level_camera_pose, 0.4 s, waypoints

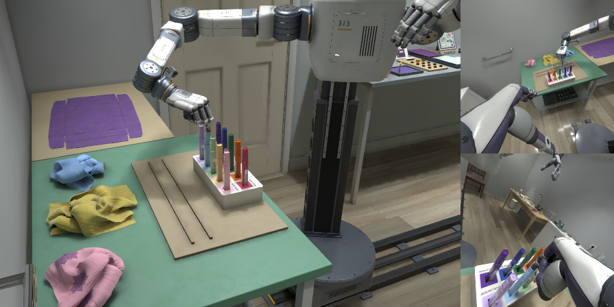R -71 475 1108, 35 94 -5, 87 -34 -36, 0, tips 21 44 80, 17 51 126, 6 43 74, -10 40 66, -22 39 59. L 460 202 1068, -14 94 32, 85 -6 53, 96, tips 15 12 123, 21 -106 124, 4 -106 125, -13 -107 122, -28 -104 102. Base. Camera 1456, 0 45 89, 100 0 0
R482619527535594495587466464000t500500500i500500500m500500500r500500500l500500500 L615550517486594532585494553096t500500500i500500500m500500500r500500500l500500500 B500500500

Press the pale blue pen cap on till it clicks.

R481623528534594496587467464000t501500500i501495498r500500501l500500501 L615551517486594532585494553096
